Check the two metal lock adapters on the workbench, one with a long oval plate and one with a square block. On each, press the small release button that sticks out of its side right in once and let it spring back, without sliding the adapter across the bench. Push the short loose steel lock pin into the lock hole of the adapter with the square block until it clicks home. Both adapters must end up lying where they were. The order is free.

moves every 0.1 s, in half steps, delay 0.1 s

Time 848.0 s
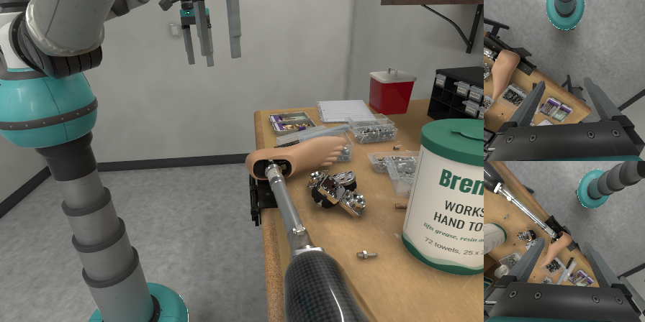C527 R488516404501600500430501571080e472472340 L467531476500600500430499571080e406484502

hold
R503506499500508500500
R509518501501522503500
R518536501501544505500
R527552502500566507500
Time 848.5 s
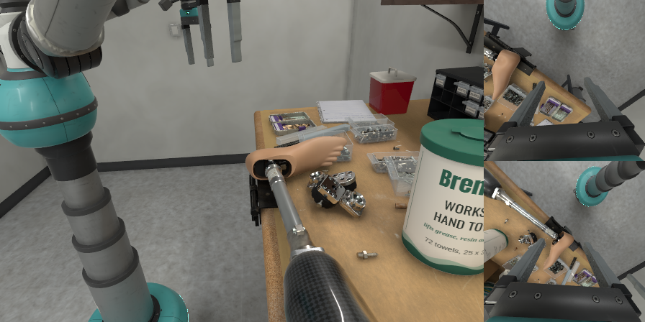C527 R490518404500600500439500579080e472473340 L467531476500600500430499571080e406484502

R531564503501580510500
R536570503501586510500
R536570503504590509500
R536570506504592509500
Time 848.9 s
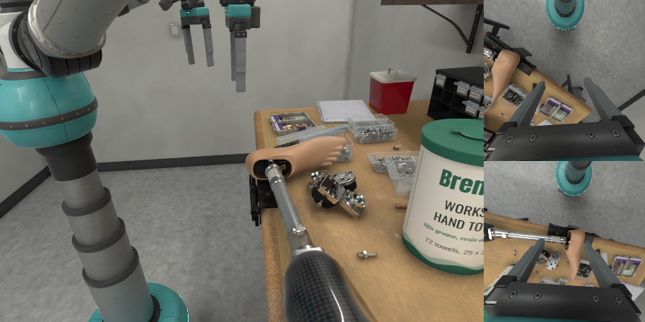C527 R497533404493600503495496600080e474477340 L467531476500600500430499571080e406484502

R536570506505590508500e507520497
R538570507506590506500e501516494
R538568507510590503500
R539568505508592502500
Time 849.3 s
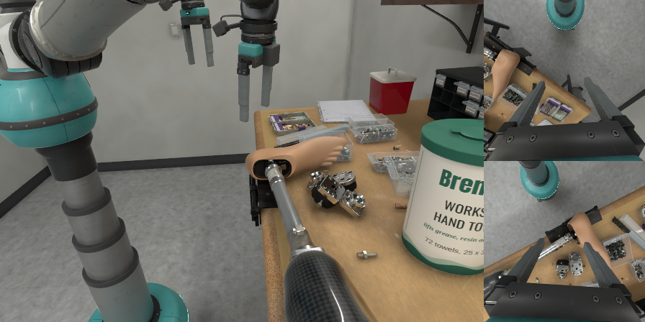C527 R505548406493599513560494579080e476481340 L467531476500600500430499571080e406484502

R542562504509592501500
R544556505509592501500
R549538504508590498500
R556516501508590495500
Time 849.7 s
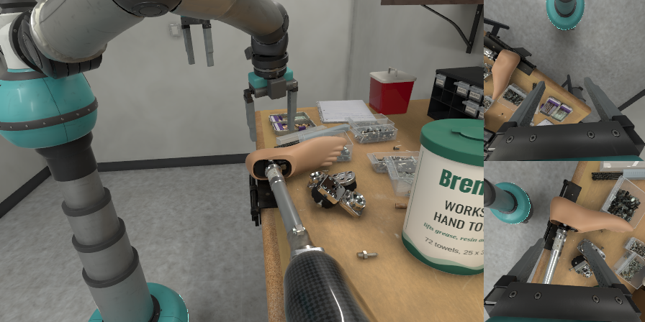C527 R515561407505598521597491522080e477485339 L467531476500600500430499571080e406484502

R559496498505592491500e507476519
R562490498503592490500e513470529
R563496496503592490500e519468542
R562506493504592489500e525472552
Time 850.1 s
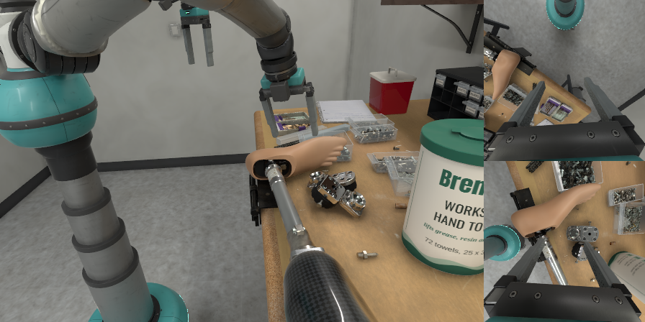C527 R528561407524596515588485455080e479481343 L467531476500600500430499571080e406483502

R562516493503592488500
R561524492502592489500
R558534493503590490500
R554544493504586489500
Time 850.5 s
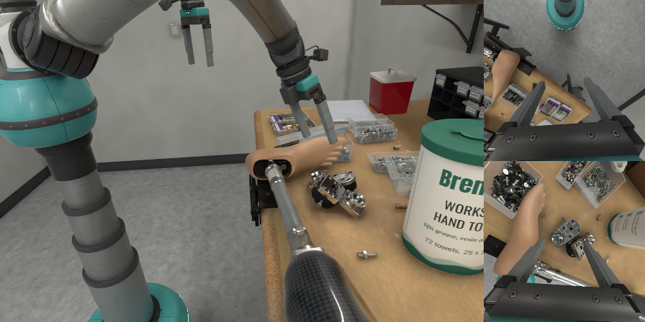C527 R542565406537593496538481410080e485476358 L467531476500600501430499571080e406483502

R542540493503570490500
R527530493502548492500
R514516497502526497500
R505506499501510498500
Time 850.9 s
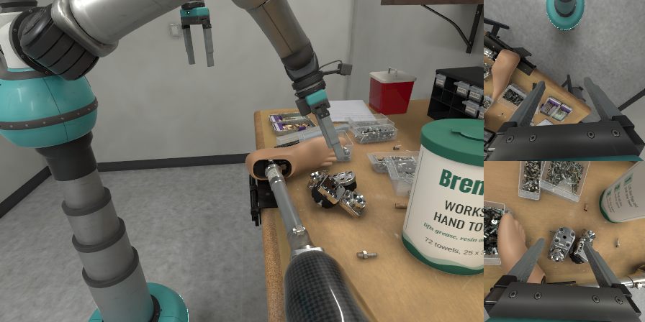C527 R550573405537591481493483402080e491479374 L467531476500600500430499571080e406484502

hold
hold
hold
R498506499 L500506500
R500520500e500518500 L500520500e500518500
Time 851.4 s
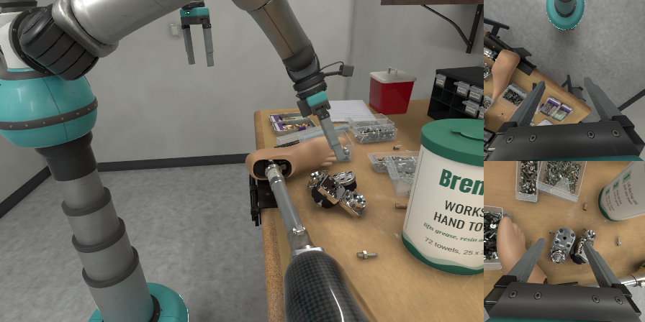C527 R550573405537591481491483402080e492479375 L467531476500600500430499571080e406484502

R500534500e500534500 L500534500e500534500
R500538500e498540499 L500536500e500540500
R500528500e498530499 L500526500e500530500
R500512500e499516497 L500514500
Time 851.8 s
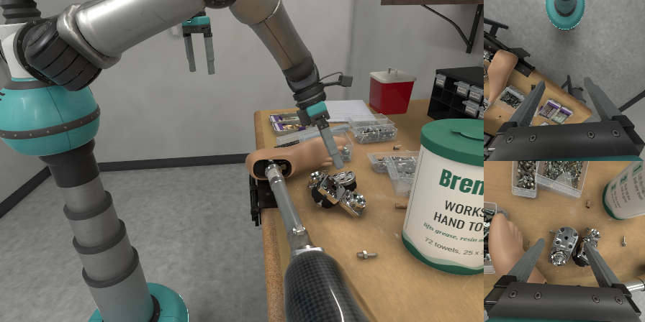C527 R550580405537591481491483402080e492485376 L467538476500600500430499571080e406490503

Re500504500
R500500500 L500500500
hold
hold
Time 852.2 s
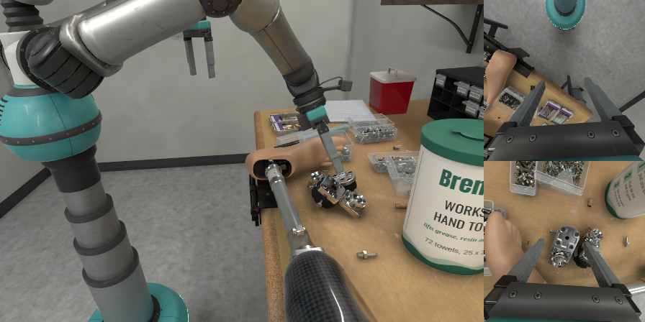C527 R550581405537591481491483402080e492487375 L467539476500600500430499571080e406492502

R513502498
R525508494
R523522493
R519534493
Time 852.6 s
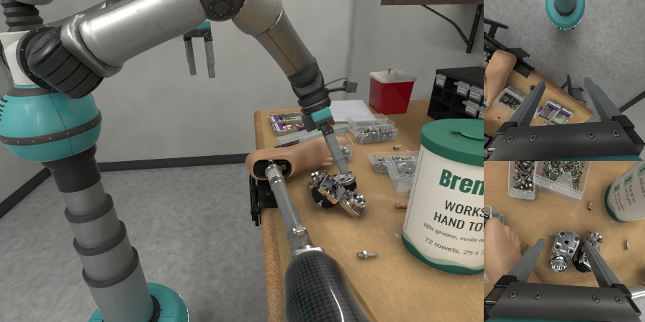C527 R553583404537591481491483402080e492489376 L467539476500600500430499571080e406492502

R513532494
R509524496
R507518497
R507518500
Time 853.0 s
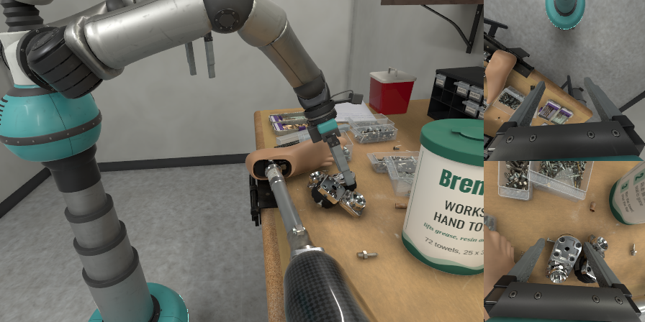C527 R556589403537591481491483402080e494493378 L467539476500600500430499571080e406492502

R507516500
R505516496
R504514498
R504512498
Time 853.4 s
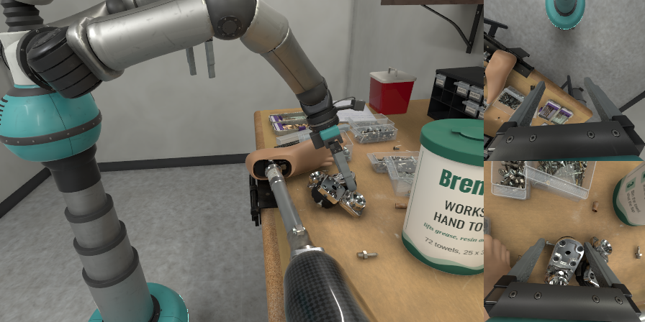C527 R557593403537591481491483402080e495496380 L467539476500600500430499571080e406492502

R502506497
R500502493
hold
hold
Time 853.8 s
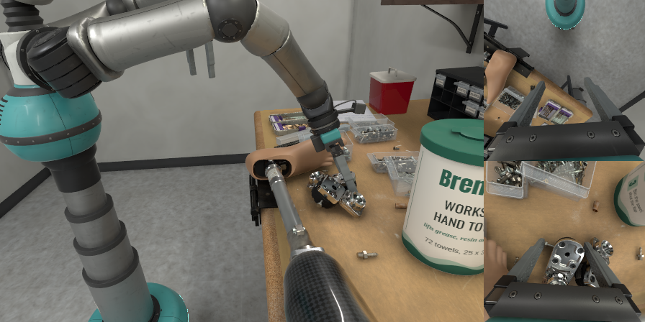C527 R558594402537591481491483402080e495497380 L467539476500600500430499571080e406492502

R500500500500502500482
hold
hold
R500500500
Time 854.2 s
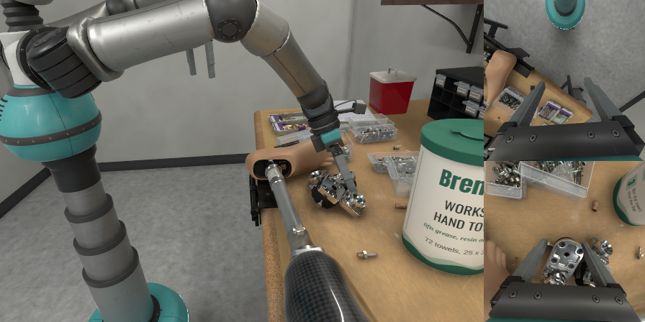C527 R558594402537591481490483402070e495497380 L467539476500600500430499571080e406492502

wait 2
R501500503500500500490
R501500505500500500510 L501500498498498499474
L503504490494494499500
R499500502 L508508479488488497500
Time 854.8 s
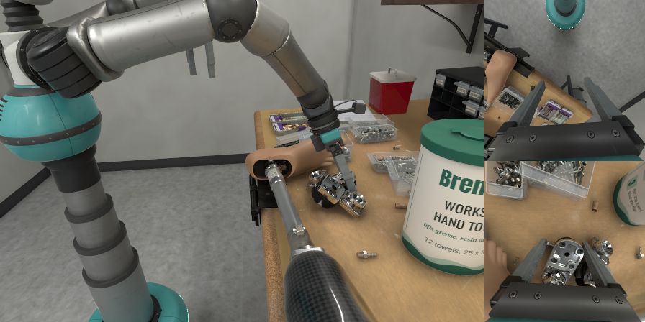C527 R558594402537591481490483402078e495497380 L467539476500600500429500571079e406492502

R496492502 L516512463476476493500
R493482503 L521518450467466489500
R489468507 L525520443462460489500
R486458508 L526520438461460488500
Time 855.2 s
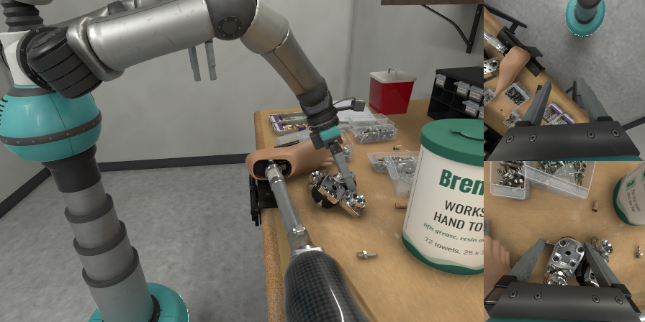C527 R557592403537591481490483402080e494495380 L470542469507599484419515556054e406496504

R486454501 L528518438459458487500
R484458495502498501500 L527516444462462486500e480538521
R490474494 L516510465477476491500e480496514
L504504489492492498500e486458503
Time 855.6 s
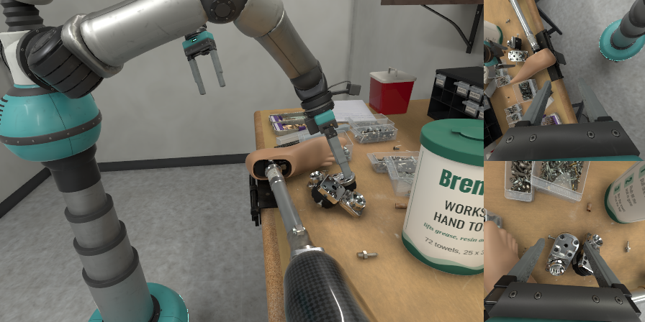C527 R554582403537591481491484402080e492489375 L476546456525589461409535522054e402505509

Le489438496
Le493434489
Le492438486
Le495440481
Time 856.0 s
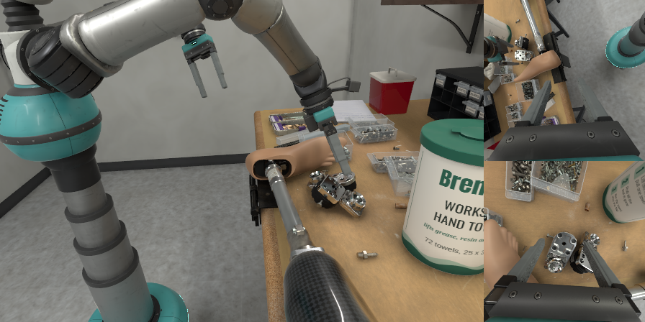C527 R553581403537591482491484402080e492488374 L477547454527587459409537517054e400494508

Le497444477
Le498446473
L500500500e500448469
Le501452468
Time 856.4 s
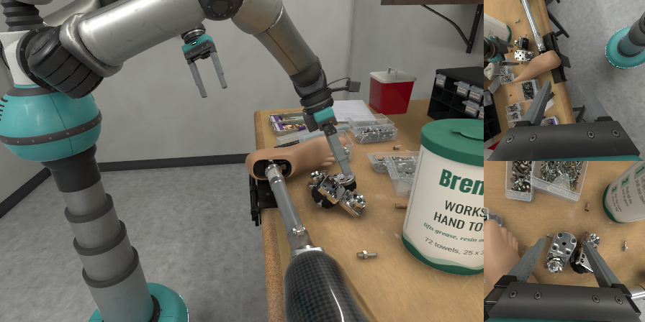C527 R553581403537591482491484402080e492488374 L477547454527587459409537518054e399481503

Le502454466
Le503458464
R501496491501500498460 L502502492495494497500e503470472
R498488461504498498500 L516510470481478493500e500494496
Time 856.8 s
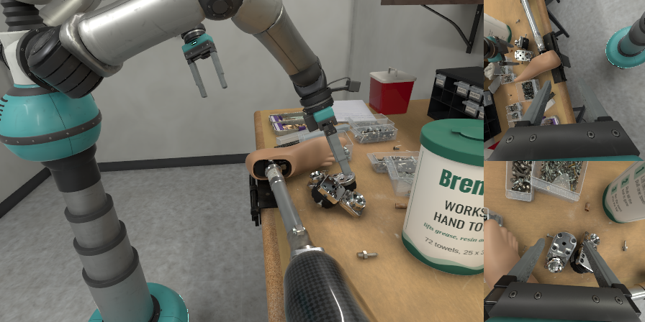C527 R553581403537591482491484402080e492488374 L477547454527587459409537518054e400471496

R495484434505496499500 L526516450466464491500e502518515
R497492416508494498500 L528518442459460487500e504530521
R498500407508494498500 L530516443459458487500e508536521
R497506409508494498500 L529514445461460488500
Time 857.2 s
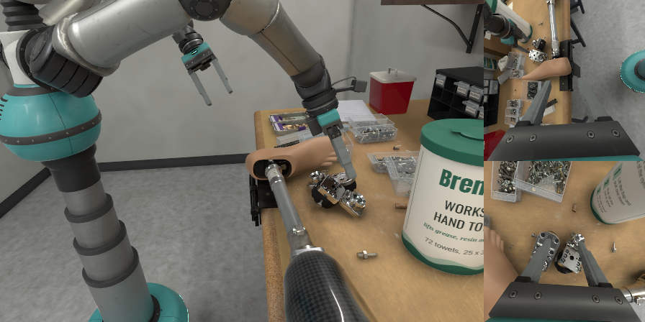C527 R553579390539591486493488401050e488488359 L482550445544574449411544488054e400473497

R497510412508494498500e461516430 L529514448462460486500
R500516411508494498500e465498453 L528516449460458485500
R499518408507496497500 L530514450460458485500
R499522408507496497500 L531514453459458487500
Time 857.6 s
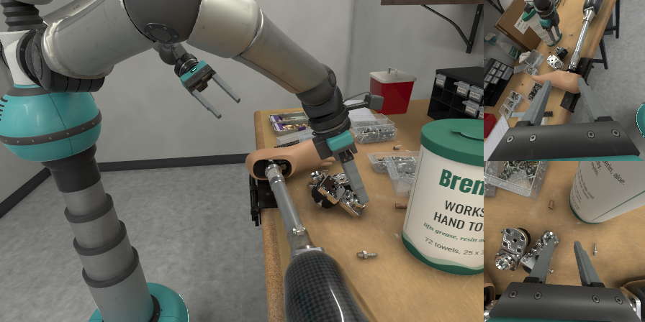C527 R553581369541591495498495400040e479492342 L488553433567553447425543449054e405484500

R500524416505496499500 L529516452459458487500
R499520436503496499500 L528516454462460486500e540618484
R498514461503498499500 L524512461466464487500e534614474
R500506481 L518510474474472489500e523584474
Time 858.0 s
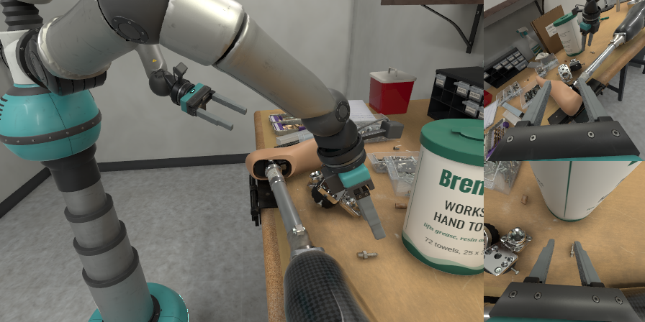C527 R553585352542591500501499400040e475492338 L495557422585531458450528418054e414506499

L510506483483482494500e514556476
hold
hold
L502502501
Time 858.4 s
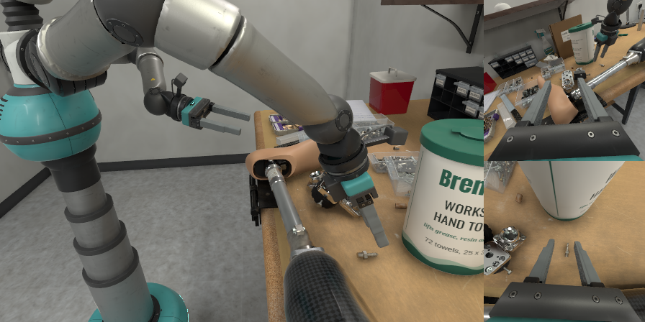C527 R553586349542591501501500400040e475492337 L497558418592521468464518408054e417519494

L500502500500500500500
hold
L500500500
R500502500500500500486
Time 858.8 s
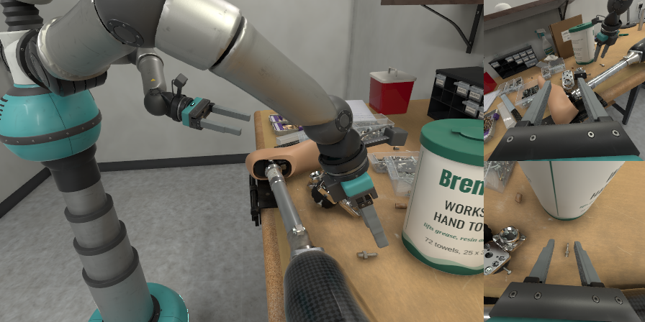C527 R553586349542591501501500400040e475492337 L497558418592521468464518408054e417519494

R499512495
R498522492500502500500
R497532489500504500500
R497538489
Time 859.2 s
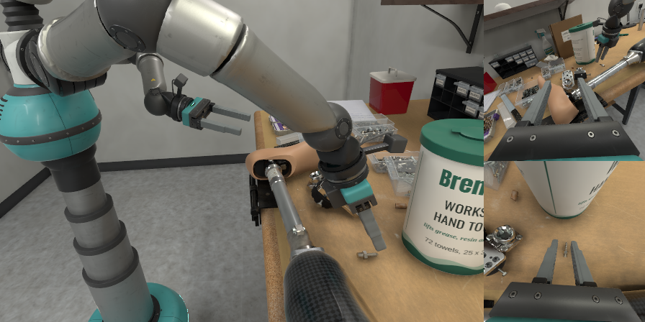C527 R553589348542591500500500400026e475494337 L497558418592521468464518409054e417519494

R498534492500502500500
R498526496
R500518500
R500512500
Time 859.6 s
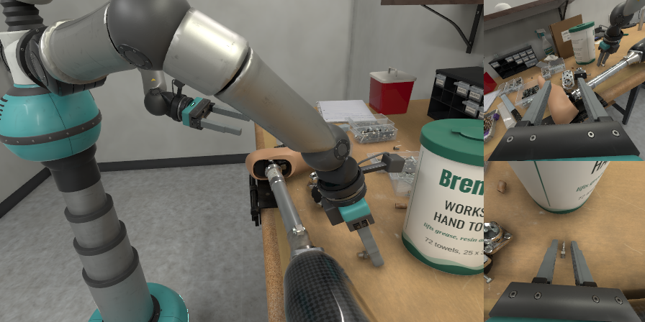C527 R553596347542591500499500400026e477498337 L497558418592521468464519409054e417519494

hold
R500508500500500500474
hold
hold
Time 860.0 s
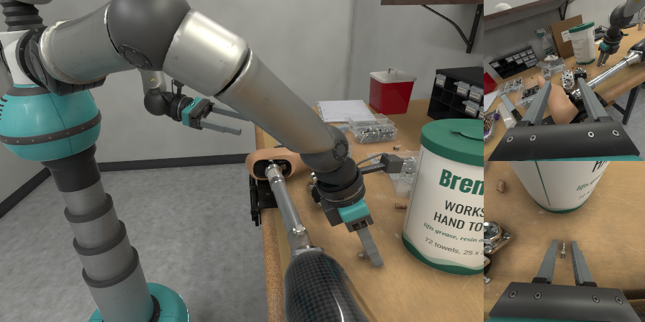C527 R553596346543590499499499400022e477499337 L497558418592521468464519409054e417519494

hold
hold
hold
hold
hold
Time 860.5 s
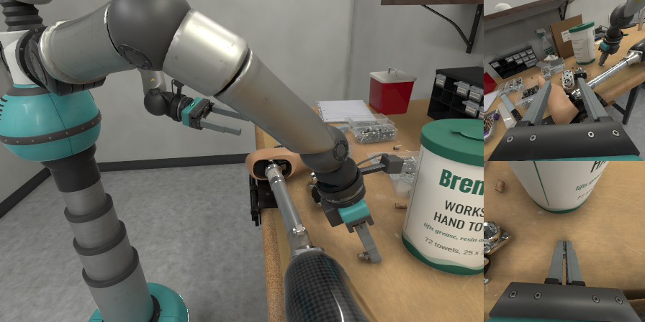C527 R553596346543590499499499400005e477499337 L497558418592521468464519409054e417519494

R500498504 L505502499
R500486504 L511502497
R498468508502502501500 L512502496
R492454521503504502500 L510502495
R483452543505506503500 L515504495
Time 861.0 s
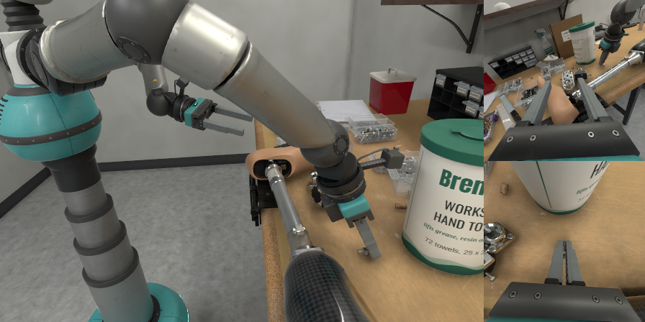C527 R552593347542591499498500400005e476496337 L499559418592521468464519409054e418520493

R476458563506510506500 L521506492
R470464577508512507500 L527506490
R465466584509514505500 L527506490
R464466586509514505500 L527506490
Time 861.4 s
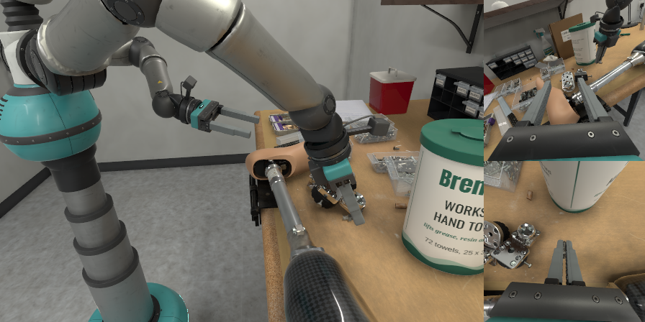C527 R547583360540592501491505400005e475486340 L504560416592521468464519409054e420521490

R465466589510514506500 L527506490
R466468587510514506500 L527506490
R466468587510514506500 L527506490
R466468587510514506500 L527506490
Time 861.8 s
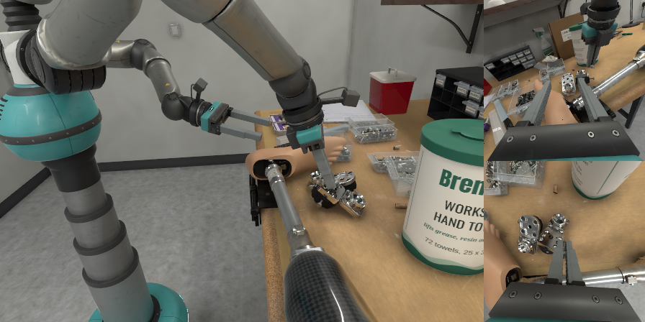C527 R539576379536593503481511402005e475480345 L510561414592521468464519409054e422522486

R466468587510514506500 L522504490
R466468583509514505500 L518504494
R469472575508512507500e510480534 L512502496
R476478558506510506500e507484530 L511502497
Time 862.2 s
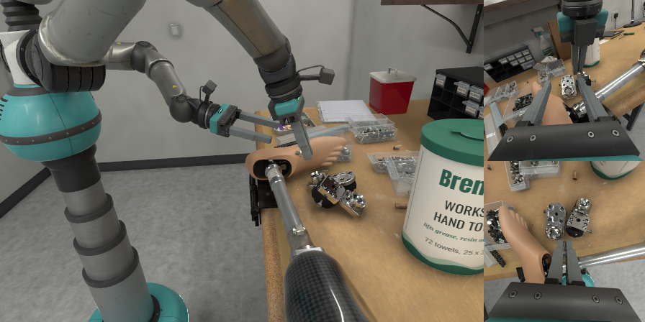C527 R531569398533594506470516406005e477476350 L515562412592521468464519409054e424523482

R486486538505506503500 L511502497
R494494517
L501500498
hold
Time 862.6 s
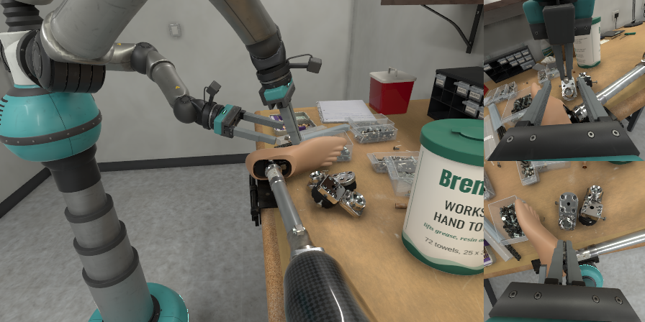C527 R528566407530595507465518408005e478474355 L517563411592521468464518409054e425524481

hold
L507506497502498501472
L511510493502498504500
R500500500 L517512491
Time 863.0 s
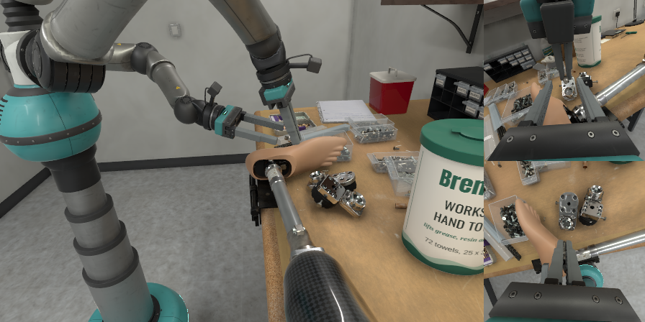C527 R528566408530595508465519408005e478474355 L518564411593522469465519408044e425524480

L519510493501500503500
L515508495
L510504495
L507502497
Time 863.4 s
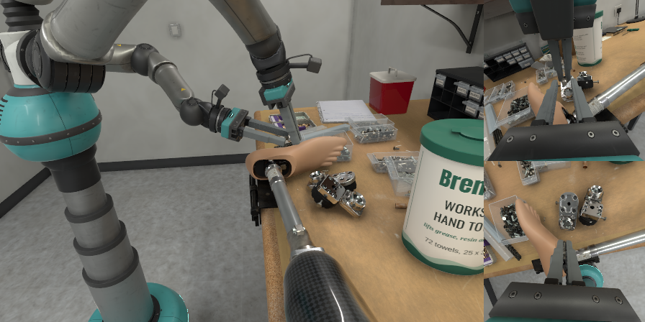C527 R528566408530595508465519408005e478474355 L521565410592524469464519408026e427524477

hold
hold
L500500500500500500474
hold
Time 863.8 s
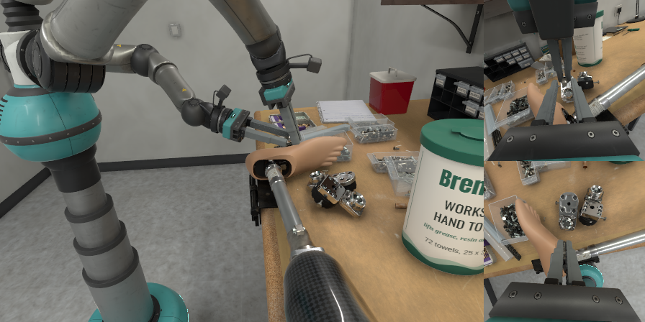C527 R528566408530595508465519408005e478474355 L522566409592524469464519408025e427525476

hold
hold
hold
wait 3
R500500500500502500521
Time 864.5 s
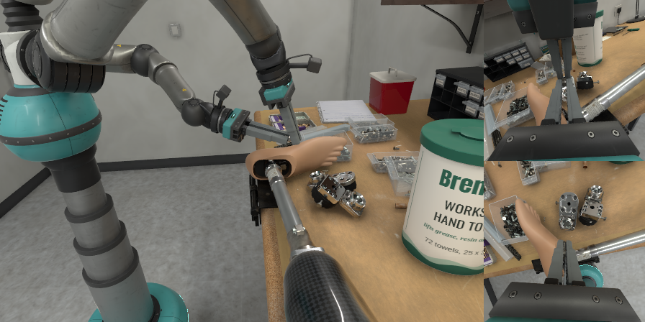C527 R528566408530595508465519408005e478474355 L522566409592524469464519408008e427525476

hold
hold
L498500499
hold
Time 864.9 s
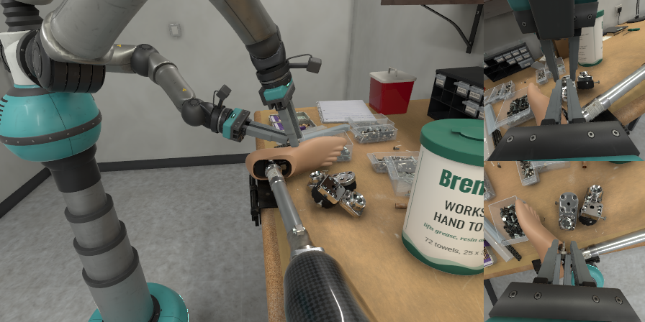C527 R528566408531595507464519409026e478474355 L522566410592524469465519408008e427525476

hold
R501496498 L493498503
R502490497 L482496506
R505492491498502499540 L467490513
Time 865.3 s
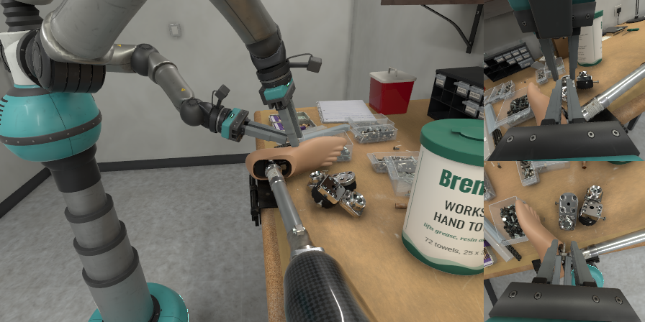C527 R528565407531595507464519408026e478474355 L521565410592524469464519408008e427525476

R512502484496504500540 L454486519499502497500
R523514470490510501538 L453484520495506492500
R533524452486516503500 L461484518491512488500
R542528441484518504500 L473482514487518483500
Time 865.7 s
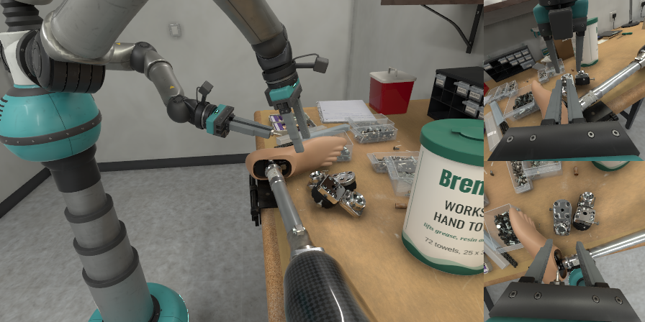C527 R532567402530595501459514410052e478474355 L511562413592519466462518409008e423524485

R543528437482518503500 L481482512485522479500
R536524449483516501500 L484484511485524479500
R523516465487512502500 L485486510486522480500
R515508479493508500500 L487488511488518481500e450578505
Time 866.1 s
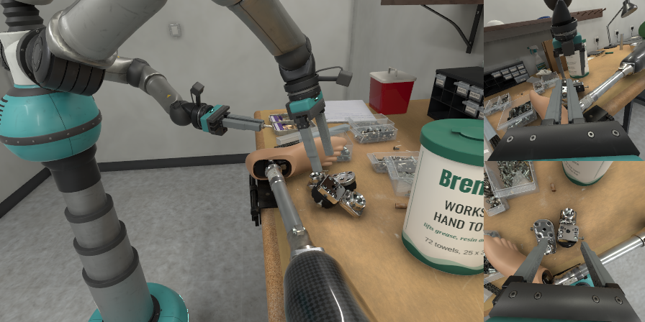C527 R540572391527595485448502415068e483478360 L507559416587502450450515415008e413536494

R509504489 L488490512489516484500e462558498
L489494510492514486500e479528499
L491494506492512486500e501496503
L488490504490516485500e516472505
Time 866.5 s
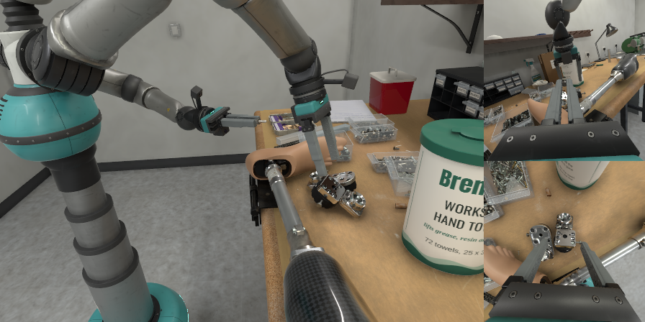C527 R542573389527595483446500416068e484478361 L504557418580488441443515419008e405548494

L484486507487520483500e523462505
L483488509489520484500
L487492506491514488500
L493494503494508494500
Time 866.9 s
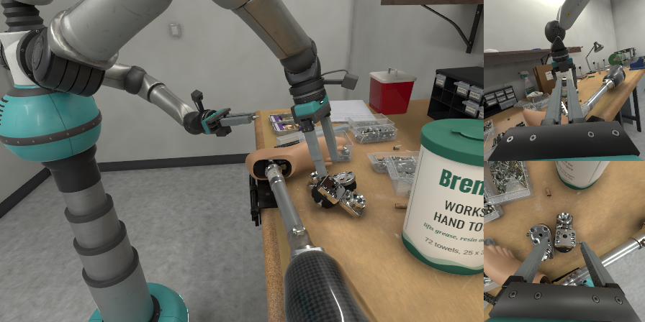C527 R542573389527595483446500416068e484479361 L501555420570475433435516426008e409542495

hold
L500498500
hold
hold
R501510498500500500494
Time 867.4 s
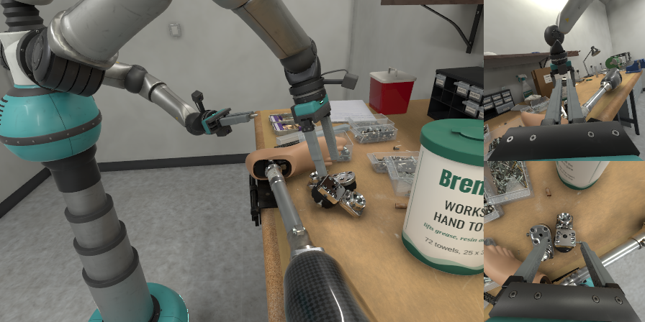C527 R542573389527595483446500416068e484479361 L501554420568472432433516427008e410541494

R504520493
R506532490
R507538488
R508536491500502500500
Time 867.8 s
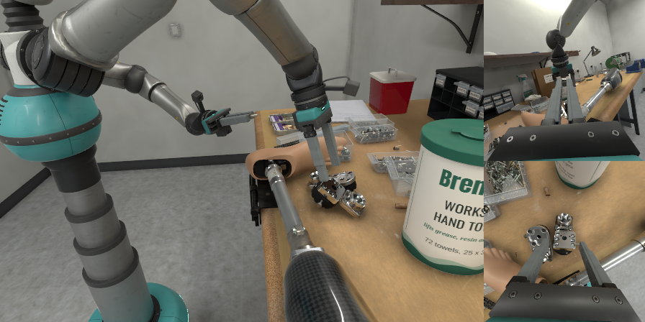C527 R542577387527595483446500416062e485481362 L501554420568472432433516427008e410541494

R507530492
R506526494500500500500
R506522494
R505518496
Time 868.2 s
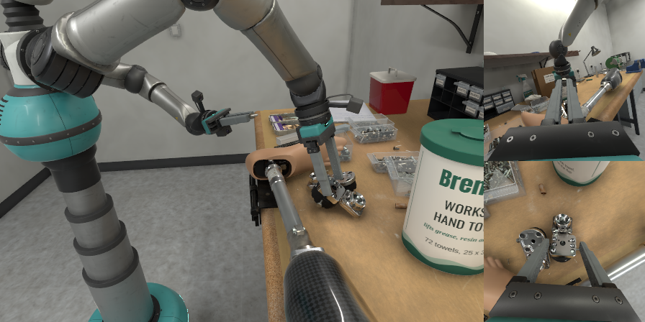C527 R544584386527595483445500416062e488485363 L501554420568472432433516427008e410541494

R505512499
R503506499
hold
R499500502500500500460
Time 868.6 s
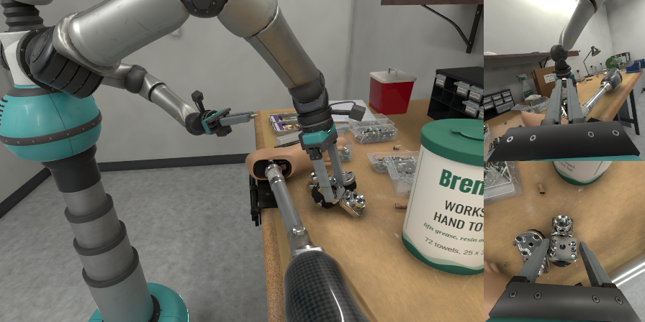C527 R545587385527595483445500416062e489487363 L501554420568472432433516427008e410541494

R499500502500500500460
R500500500500500500460
R500500500500500500460
R500500500500500500490
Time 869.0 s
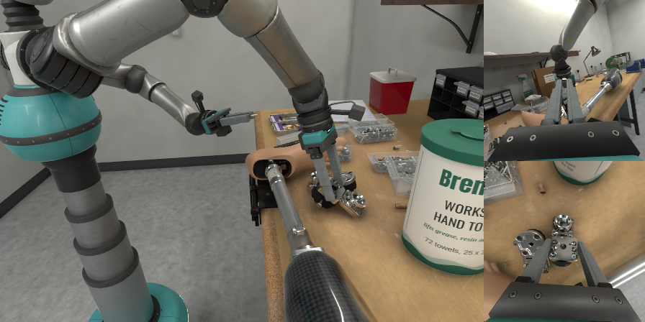C527 R545587386527595483446500416054e489487363 L501554420568472432433516427008e410541494

R500500500500500500490
R500500500500500500490
hold
hold
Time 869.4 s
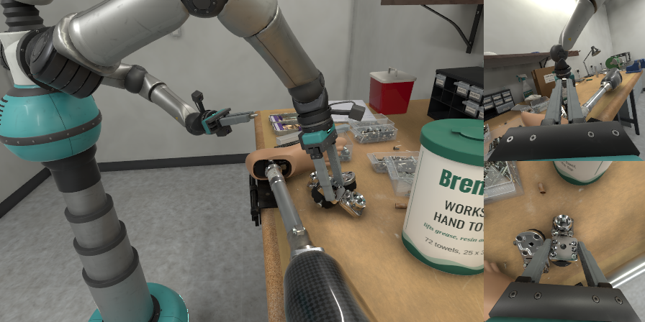C527 R545587386527595483446500416054e489487363 L501554420568472432433516427008e410541494

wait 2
R498494499
R498486499
R499468497
R497452498500500500500
